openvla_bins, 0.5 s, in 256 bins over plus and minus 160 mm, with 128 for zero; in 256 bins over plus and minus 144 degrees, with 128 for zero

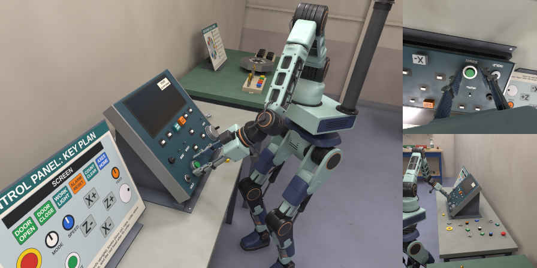R -5 100 1042, -74 47 48, -1 71 -71, 51. Base. Camera 1480, 9 -88 -47

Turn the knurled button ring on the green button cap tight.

127 128 128 169 101 101 94 128 128 128
